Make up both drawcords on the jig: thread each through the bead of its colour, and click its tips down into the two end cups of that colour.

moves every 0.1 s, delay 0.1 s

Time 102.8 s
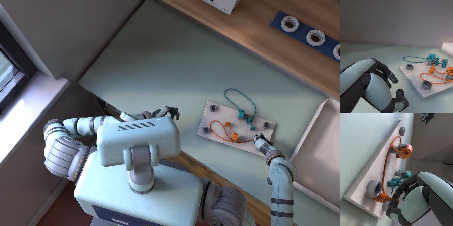C571 R595823335540571558422493562000t515530590i516545592m506537555e587798225 L511816349573562471463500407008t515475590i515446592m506464562e399811338

Rt500497500i499505499m500500504
Rt500495501i499508500m500500505
Rt500495500i499508500m500500502
Rm500500502
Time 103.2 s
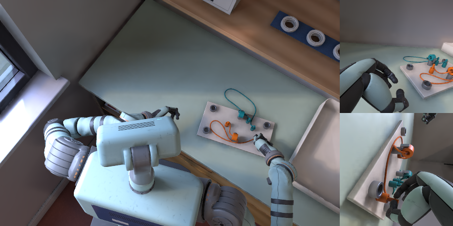C571 R595824335540571558422493562002t515528590i515549591m506537559e587798225 L511816349573562471463500407008t515475590i515446592m506464562e399811338

Rm500500502
hold
hold
R498496498
R497493496i500499500
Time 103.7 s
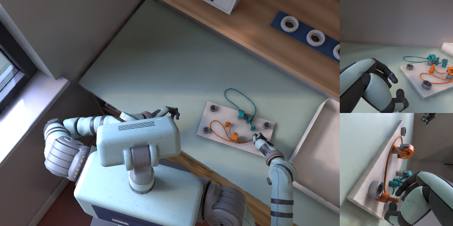C571 R595824335540571558422493562008t515525590i515554591m506537562e587798225 L511816349573562471463500407008t515475590i515446592m506464562e399811338

R498490496
R501488497
R506492496
R511496494e501497497
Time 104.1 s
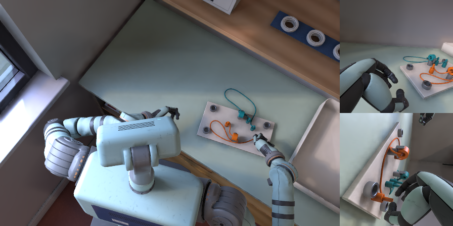C571 R595820333540571558422493562008t514525590i515554591m506537562e588796224 L511816349573562471463500407008t515475590i515446592m506464562e399811338

R512498494e500497497
R510498495
R505498497
hold
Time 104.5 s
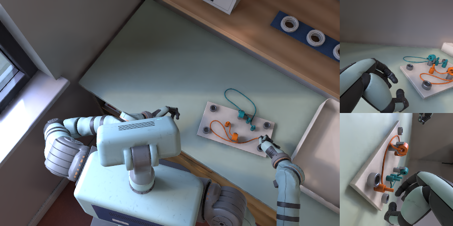C571 R600820331540571558422493562008t514525590i515554591m506537562e588794222 L511815349573562471463500407008t515475590i515446592m506464562e399811338

hold
R499501500
R499503500
R499505500
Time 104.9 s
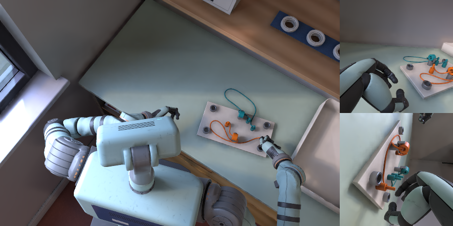C571 R600820331540571558422493562008t514525590i515554591m506537562e588794222 L511816349573562471463500407008t515475590i515446592m506464562e399811338

R499505500
R499505500
R499507500
R500508500i500501501
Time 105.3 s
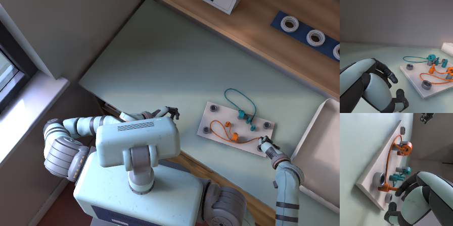C571 R600822331539571558422492562007t514525590i515553591m506537562e587795223 L510815348573562471463500407008t515475590i515446592m506464562e399811338

R501509500
R502509500i500501502
R502507500i500501503
R502499500
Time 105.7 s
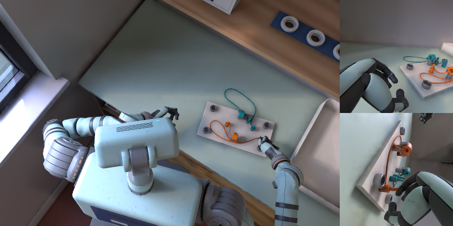C571 R599822331539571559422491562008t514525590i515554590m506537562e587796223 L510816348573562471463500407008t515475590i515446592m506464562e399811338

R501490500i500500503
R501489500i500499502
Ri500499499
R498496498
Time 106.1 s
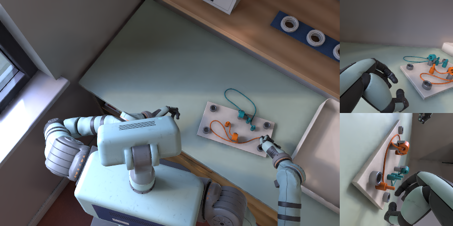C571 R600820332539572558422493562008t514525590i515554593m506537562e589794222 L511816349573562471463500407008t515475590i515446592m506464562e399811338

hold
Lt500503500i500497499
R499495499 Lt499509501i499491499
R498489498 Lt499511501i499489500
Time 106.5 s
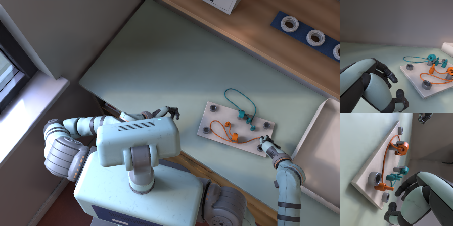C571 R600819331540571558422493562008t514525590i515554592m506537562e589793222 L511816349573562471463500407010t515476590i515444591m506464562e399811338

R500481496 Lt499509501
R504474494t500497500i500503500e508487496 Lt499505499i499496500
R514467493t499492501i499509500e511482496
R523463493t499489501i499511500
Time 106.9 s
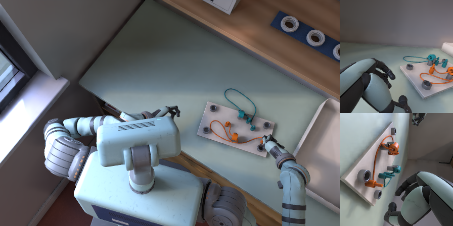C571 R601811329540572558422493562010t514523590i515556592m506537562e591789221 L511816349573562471463500407025t513487591i513435592m506464562e399812338

R527464493
R526468494t499495500
R519475495
R511484497
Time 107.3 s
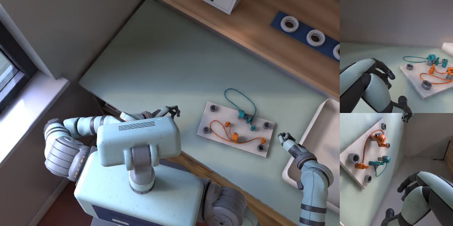C571 R613796327539572558422493562025t513514591i514565592m506537562e597779220 L511816349573562471463500407025t513487590i513435591m506464562e399812338

R505492498
hold
hold
R499498500
hold
